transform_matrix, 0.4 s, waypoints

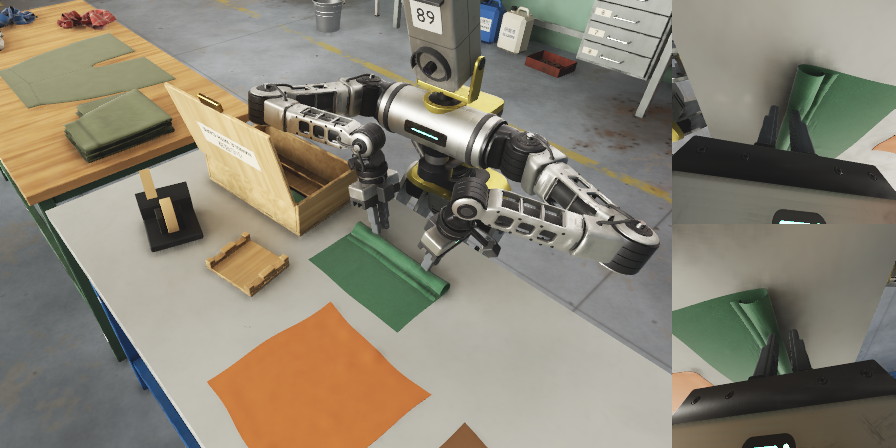R 312 33 40, 3 27 -96, -99 11 0, 17. L 331 185 40, -3 -26 -96, 99 -12 0, 17. Base. Camera 1009 524 780, -56 -51 -66, -67 74 0
right matrix: -0.107 -0.994 0.034 0.312 -0.958 0.112 0.265 0.033 -0.267 -0.004 -0.964 0.040; gripper: 0.017
left matrix: 0.113 0.993 -0.030 0.331 0.958 -0.117 -0.263 0.185 -0.264 0.002 -0.964 0.040; gripper: 0.017
base: 0.000 0.000 0.000

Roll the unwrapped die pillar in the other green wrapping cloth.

right matrix: -0.108 -0.994 0.028 0.327 -0.958 0.112 0.264 0.032 -0.265 0.002 -0.964 0.038
left matrix: 0.112 0.993 -0.033 0.346 0.958 -0.117 -0.262 0.184 -0.264 -0.002 -0.965 0.038
